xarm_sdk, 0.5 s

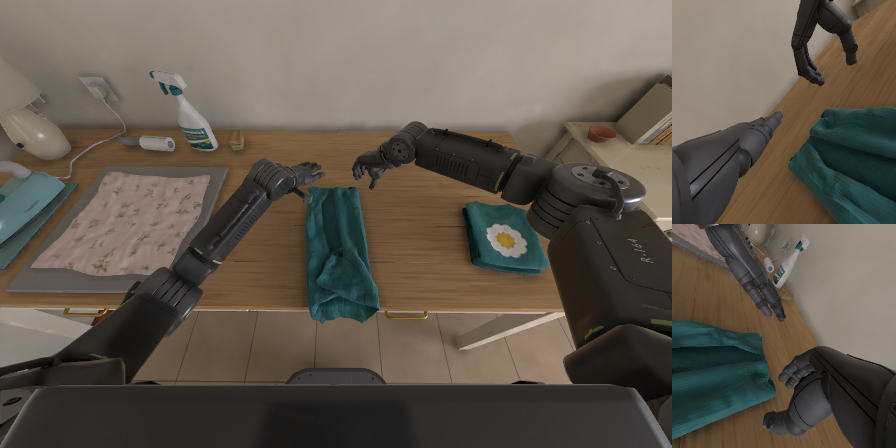R 631 -83 906, 0 0 -100, 75 66 0, 39, tips 12 13 105, 18 65 105, 3 65 106, -10 66 102, -24 67 92. L 611 82 885, 16 -6 -99, -92 35 -17, 25, tips 47 -87 63, 23 -120 81, 4 -128 86, -15 -121 82, -33 -101 74. Base. Head 0 54. Camera 128 0 1403, 58 0 -82, 0 -100 0
right.set_servo_cartesian([631.1, -83.2, 906.0, -180.0, -0.2, 131.4])
right.set_gripper_position(414)
right.move_thumb(12.1, 13.4, 104.7)
right.move_index(17.7, 65.3, 105.2)
right.move_middle(3.3, 65.3, 105.5)
right.move_ring(-10.5, 65.9, 102.3)
right.move_little(-23.6, 67.5, 92.1)
left.set_servo_cartesian([610.9, 82.5, 884.6, -170.2, 0.1, -110.5])
left.set_gripper_position(262)
left.move_thumb(47.1, -86.9, 62.8)
left.move_index(22.6, -120.4, 81.5)
left.move_middle(3.7, -128.4, 86.1)
left.move_ring(-14.6, -121.5, 82.0)
left.move_little(-33.0, -101.3, 74.1)
base.move(0.0, 0.0, 0.0)
head.move(-0.1, 54.4)

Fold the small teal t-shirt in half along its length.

right.set_servo_cartesian([647.2, -72.9, 902.1, -180.4, 0.0, 124.3])
right.set_gripper_position(416)
right.move_thumb(12.2, 13.2, 104.7)
right.move_index(17.7, 65.3, 105.1)
right.move_middle(3.4, 65.4, 105.5)
right.move_ring(-10.4, 65.9, 102.3)
right.move_little(-23.6, 67.7, 92.0)
left.set_servo_cartesian([642.7, 77.4, 892.3, -173.9, -0.3, -113.0])
left.set_gripper_position(261)
left.move_thumb(47.1, -86.9, 62.9)
left.move_index(22.4, -120.9, 81.0)
left.move_middle(3.7, -128.9, 85.7)
left.move_ring(-14.6, -121.4, 82.1)
left.move_little(-33.5, -103.0, 71.6)
